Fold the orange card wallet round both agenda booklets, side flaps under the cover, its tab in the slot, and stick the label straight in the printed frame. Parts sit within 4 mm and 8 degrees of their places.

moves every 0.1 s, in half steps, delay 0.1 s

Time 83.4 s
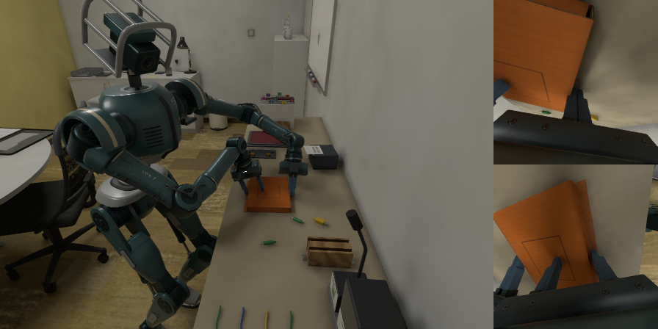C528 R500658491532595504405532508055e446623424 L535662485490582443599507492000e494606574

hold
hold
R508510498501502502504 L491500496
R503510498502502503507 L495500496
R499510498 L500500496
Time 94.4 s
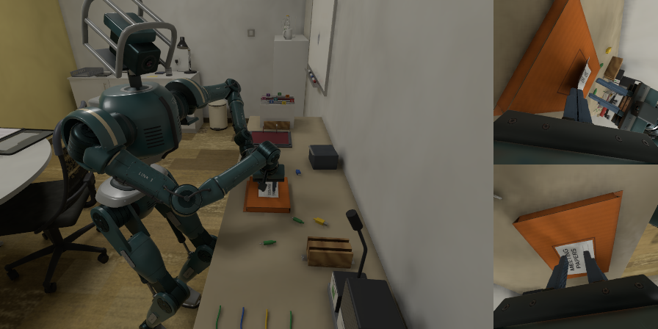C528 R513651482504591541400502505030e449619419 L506653496532558425523418447000e474584601

R500530504 L500500500500500500515
R500516504
hold
hold
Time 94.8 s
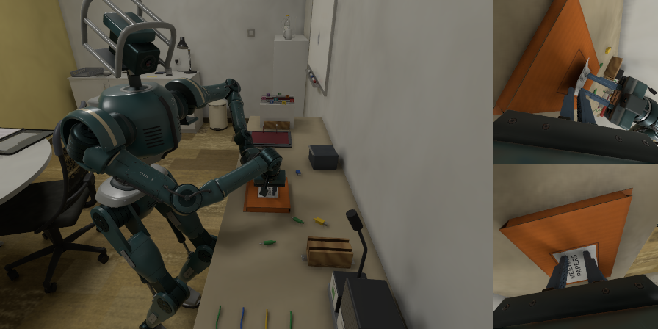C528 R513655484503591542400501505029e448620421 L506653496532558425522418447015e474584601

L500500504
L496500516
L490498531
L492490546
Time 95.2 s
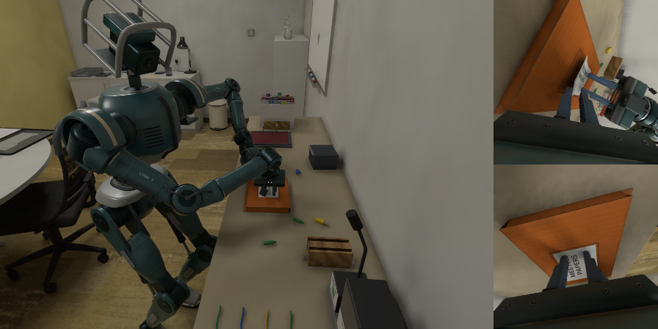C528 R513655484503591542400501505029e448620421 L505653497532558425522418447015e473583601

L497482555503500501507
R499508503 L506478554504500502500
R499500503 L513476550504500502500
R499494503 L518474547504500502500
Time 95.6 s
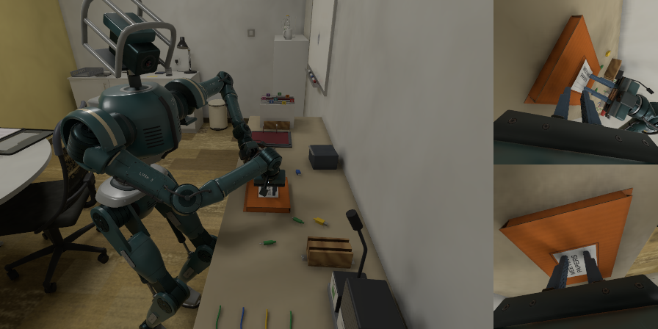C528 R513655484503591542400501505030e448620421 L504649507532559426523419446022e464575606

R500490516 L521470553504500502505
R502490540 L523462565505500501500
R503502549 L524458567505500501503
R503518533 L520464560505502501500
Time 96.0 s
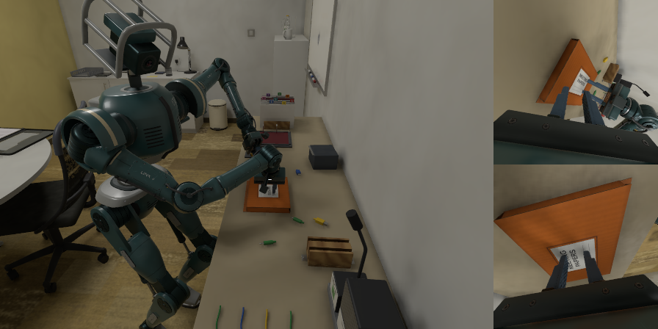C528 R513654487502591542400500505030e449619424 L509643519531562428524421443027e461558605

R502518511 L515476542504502502500
R499500503 L509488520
R501492513 L504498507
R501490538
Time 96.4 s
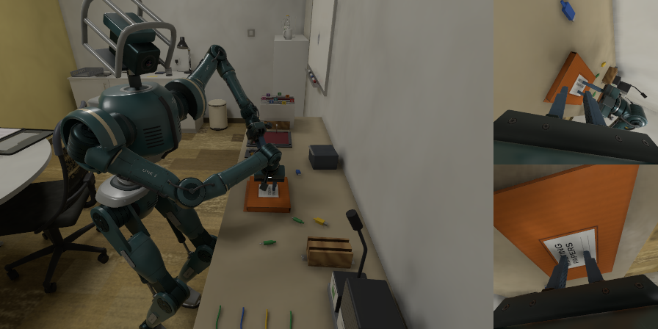C528 R513655492503591542400500505030e450618427 L512637528529564429525423441030e459546601

R502500547
R502518531
R501514506499500498503
R498490492499500498503
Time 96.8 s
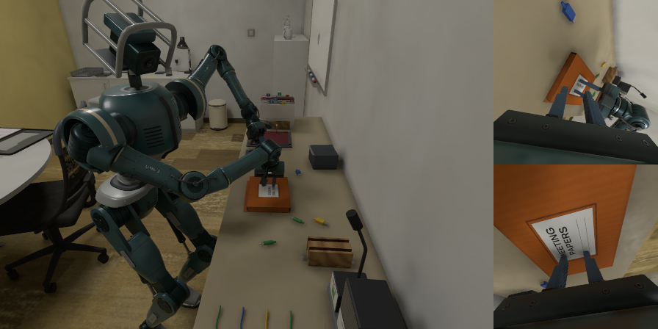C528 R514655499502591542400500505029e451616433 L512637528529564429525423441030e459546601

R498468473496500493510
R494442450494500485500
R492430431492502477519
R491426424491502475500e489502428
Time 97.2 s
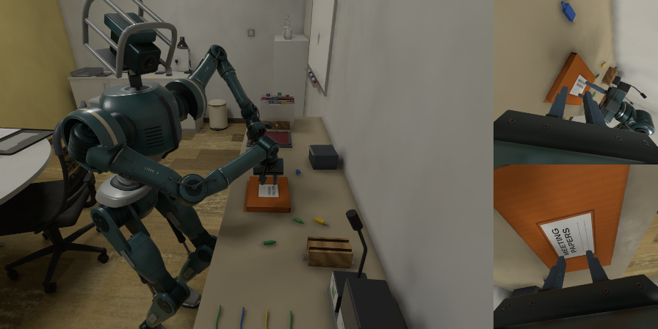C528 R513649494508591540400506505043e451616426 L512637528529564429525423441030e459546601

R491430429492500477509e489498437
R493440439492500482500
R496458456495500487500
R498480480496500493500
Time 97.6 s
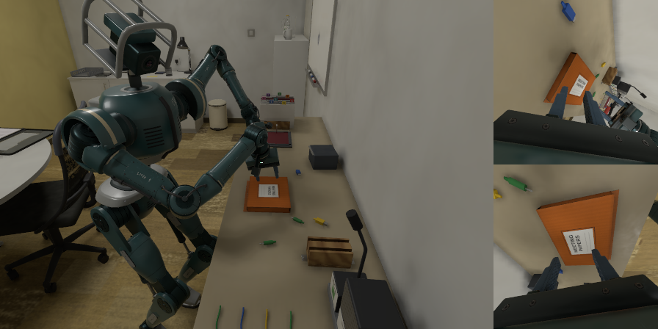C528 R511634478525591534403524506060e448616411 L512637528529564429525423441030e459546601

hold
hold
hold
hold
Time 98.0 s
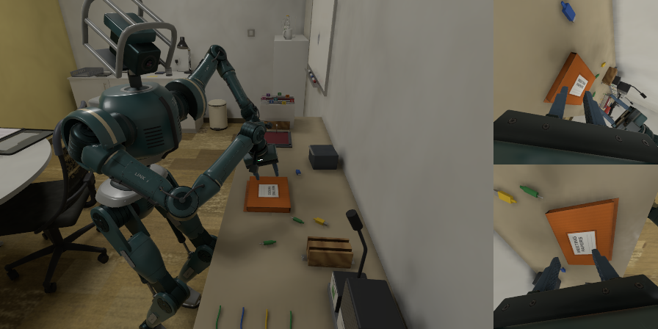C528 R511632477526591532404526505060e448615410 L512637528529564429525423441030e459546601

hold
hold
hold
hold
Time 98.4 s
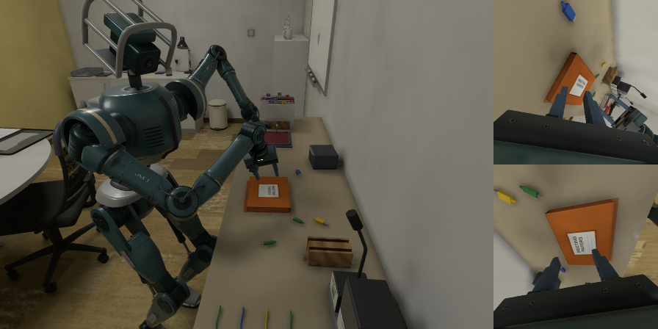C528 R511632477526591532404526505060e448615410 L512637528529564429525423441030e459546601

hold
hold
hold
hold
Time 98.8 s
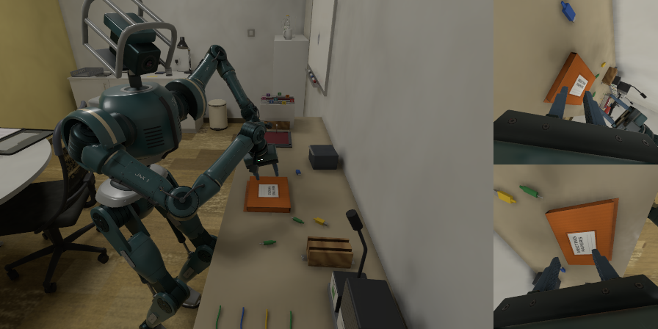C528 R511632477526591532404526505060e448615410 L512637528529564429525423441030e459546601

done
